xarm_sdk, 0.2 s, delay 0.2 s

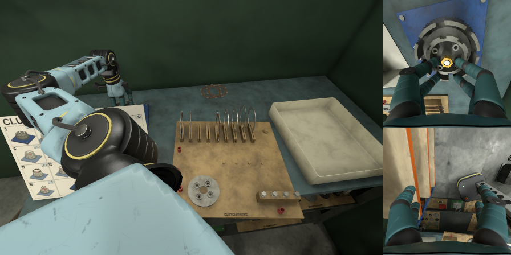R 271 -500 272, 0 0 -100, -95 32 0, 112, tips 19 -66 131, 19 66 131, -19 66 131, -19 -66 131. L 145 720 99, 6 -5 -100, 57 82 -1, 27, tips 18 22 131, 19 -21 131, -19 -22 131, -19 22 131. Base. Head 59 49. Camera 90 67 642, 34 56 -76, 86 -52 0
right.set_servo_cartesian([271.2, -499.5, 271.5, 179.8, -0.1, -108.9])
right.set_gripper_position(850)
right.move_thumb(18.6, -65.9, 131.1)
right.move_index(18.6, 65.9, 131.1)
right.move_middle(-18.6, 65.8, 131.2)
right.move_ring(-18.6, -65.7, 131.2)
left.set_servo_cartesian([145.3, 719.5, 98.6, -179.4, 4.5, 145.5])
left.set_gripper_position(205)
left.move_thumb(18.2, 21.6, 131.1)
left.move_index(18.6, -21.5, 131.3)
left.move_middle(-18.6, -21.6, 131.2)
left.move_ring(-18.6, 21.6, 130.9)
base.move(0.0, 0.0, 0.0)
head.move(58.8, 49.5)

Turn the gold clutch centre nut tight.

right.set_servo_cartesian([270.9, -499.7, 271.6, 179.8, -0.1, -108.9])
right.move_thumb(18.6, -65.8, 131.2)
right.move_index(18.6, 65.7, 131.2)
right.move_middle(-18.6, 65.7, 131.2)
left.set_servo_cartesian([145.7, 738.5, 99.1, -179.0, 4.7, 213.0])
left.set_gripper_position(202)
left.move_thumb(18.2, 20.9, 131.0)
left.move_index(18.6, -21.4, 131.3)
left.move_middle(-18.6, -21.2, 131.3)
left.move_ring(-18.6, 20.9, 131.2)
base.move(0.0, -0.1, 0.0)
head.move(58.6, 49.5)
